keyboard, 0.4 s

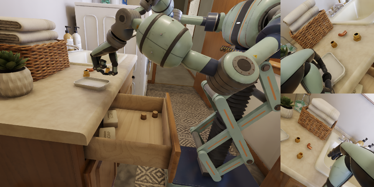R -43 45 818, 0 100 0, -100 0 10, 96, tips 15 -12 123, 21 106 124, 4 106 125, -13 107 122. L -120 179 527, 1 100 2, 91 0 -42, 11, tips 17 -28 107, 18 -63 108, 6 -44 65, -10 -42 58. Camera 403, 3 42 91, 100 -7 0

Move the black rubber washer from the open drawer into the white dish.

L> a49 w34 k1 x4
